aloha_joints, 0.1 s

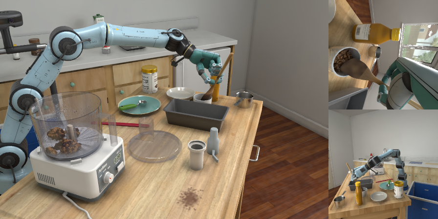R joints -86 27 6 67 -56 46 2, 476 820 147, 81 -5 -59, 0 100 -8, 0, tips 21 43 128, 22 66 129, 8 53 75, -12 52 67, -26 50 61. Camera 1378 110 592, -80 41 -45, 46 89 -1
[-1.497, 0.465, 0.111, 1.168, -0.974, 0.809, 0.042, 0.00, 0.021, 0.043, 0.128, 0.022, 0.066, 0.129, 0.008, 0.053, 0.075, -0.012, 0.052, 0.067, -0.026, 0.050, 0.061]

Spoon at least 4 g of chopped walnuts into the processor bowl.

[-1.484, 0.473, 0.114, 1.176, -0.887, 0.791, 0.016, 0.00, 0.023, 0.060, 0.120, 0.026, 0.047, 0.116, 0.008, 0.053, 0.075, -0.012, 0.052, 0.066, -0.026, 0.050, 0.061]
